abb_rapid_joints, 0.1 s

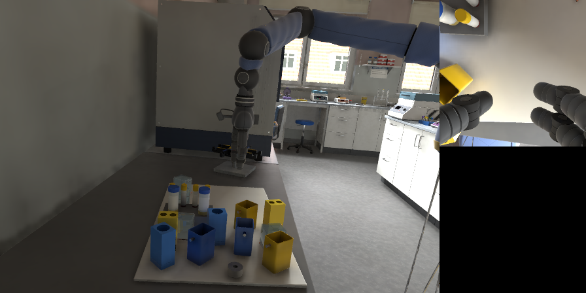R joints 104 33 -115 98 -71 8 -113, 796 -184 187, 1 -1 -100, -4 -100 1, 43, tips 0 -34 176, 15 32 178, -15 32 177. Torso joints 824. Base. Camera 922 786 463, -6 -97 -24, -100 4 7
MoveAbsJ [103.7,32.7,-115.2,98.4,-71.2,8.1,-113.0], vmax, fine, tool0;
g_MoveTo 43.2;
Set_thumb [0.0,-33.7,176.0];
Set_index [15.2,32.1,177.8];
Set_middle [-15.2,31.8,177.5];
Set_torso [824.0];
Set_base [0.0,0.0,0.0];

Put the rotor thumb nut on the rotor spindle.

MoveAbsJ [103.1,27.2,-114.8,96.4,-70.3,8.5,-112.7], vmax, fine, tool0;
g_MoveTo 43.3;
Set_thumb [0.0,-33.8,176.0];
Set_index [15.2,31.6,177.7];
Set_torso [825.0];
Set_base [0.0,0.1,0.0];
